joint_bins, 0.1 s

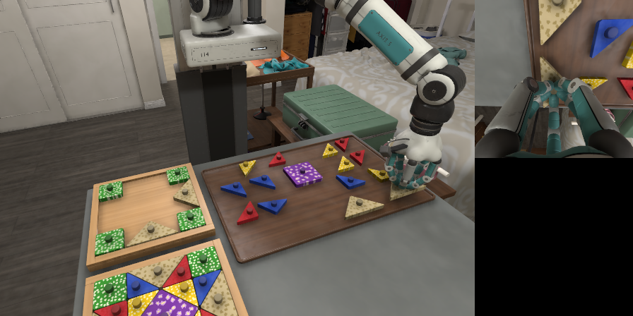R joints -30 72 51 0 57 -103, 677 355 52, 0 0 -100, -68 73 0, 10, tips 0 -13 146, 12 -4 146, 7 10 147, -8 11 146, -12 -4 147. Torso joints 712. Base. Camera 1124 -172 537, -80 18 -58, 25 97 -4

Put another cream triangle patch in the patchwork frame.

130 119 139 128 125 138 0 128 128 128 128 128 128 128 128 128 128 128 128 128 128 128 128 128 128 128
